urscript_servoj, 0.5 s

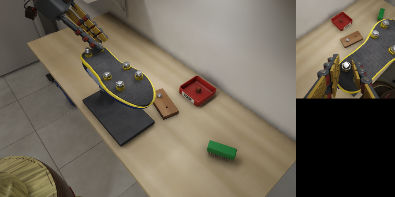R joints -39 -20 25 106 -39 65 91, 465 150 245, 47 -35 -81, -59 -81 1, 27. Torso joints 41. Camera 255 -394 632, 39 54 -75, 81 -59 -1
servoj([-0.6818, -0.3411, 0.4349, 1.8455, -0.6842, 1.1282, 1.5944])
rq_move(203)
set_torso([0.041])

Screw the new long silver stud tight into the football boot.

servoj([-0.4699, -0.5171, 0.3828, 2.0551, -0.3897, 0.6756, 0.6511])
